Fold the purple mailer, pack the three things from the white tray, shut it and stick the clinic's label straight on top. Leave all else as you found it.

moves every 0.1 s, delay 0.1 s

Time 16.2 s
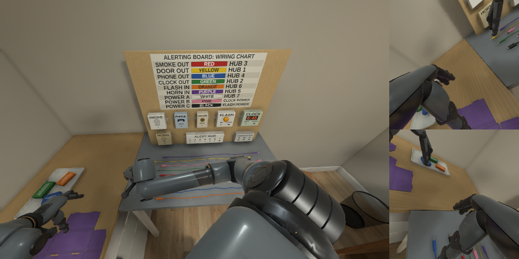C540 R431647326498600501419498559096t517487622i529606623m506607625r482607621e542608318 L376648297498599510521510403096t517513622i529394623m506393625r482393621e398600180 E458540

B550502528
B543501524
B536501519
B529501515
L502498500 B521501511
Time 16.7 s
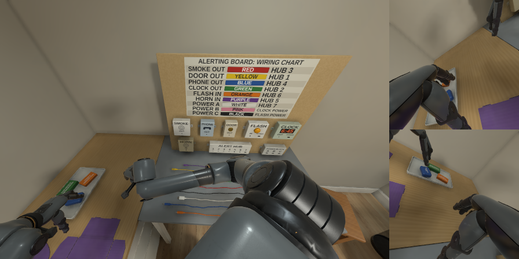C540 R431648326498600501419498559096t517487622i529606623m506607625r482607621e542608319 L376648297498599510520510403096t517513622i529394623m506393625r482393621e399600180 E458540

R502499499 B512501505
L502499499 B504501503
B500501508
B499501519
B499501533
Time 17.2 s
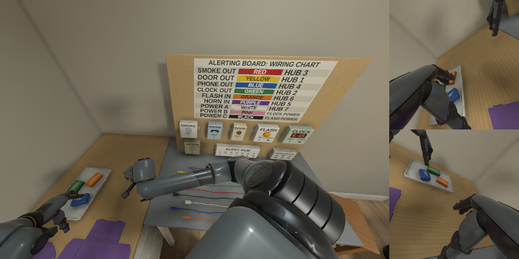C540 R431647326498600501419498559096t517487622i529606623m506607625r482607621e542608319 L376648297498599510520510403096t517513622i529394623m506393625r482393621e398600181 E458540

R497500499 L497501499 B500501544
B500501553
L499500498 B500501560
B500501567
B500501573
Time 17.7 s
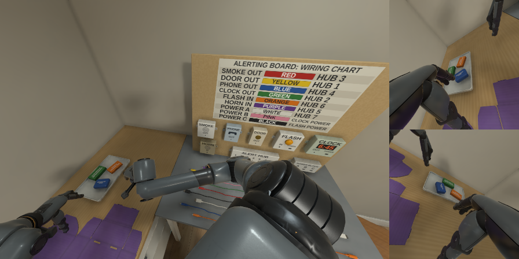C540 R431647326498600501419498559096t517487622i529606623m506607625r482607621e542608319 L376648297498599510521510403096t517513622i529394623m506393625r482393621e399600180 E458540

B500501577
R499500500 L499500500 B499501579
B499501579
R500500499 B500501578
B500501576
